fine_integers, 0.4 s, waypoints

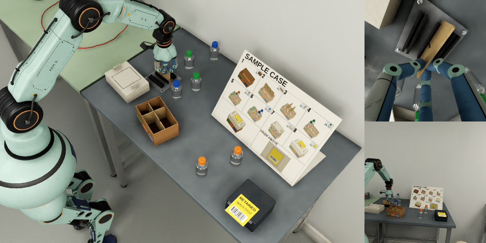R 560 22 69, 1 0 -100, 99 13 1, 0, tips 0 -8 146, 5 5 145, -5 5 146. Base. Camera -41 -926 1217, 35 48 -80, 80 -60 -1
56019,2220,6929,20647,23576,82,0,0,-822,14614,531,488,14520,-539,477,14566,0,0,0

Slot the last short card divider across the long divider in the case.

56066,2177,7600,20646,23573,87,3906,0,2126,12485,-2703,-1521,11302,2561,-1623,11366,-13,3,0
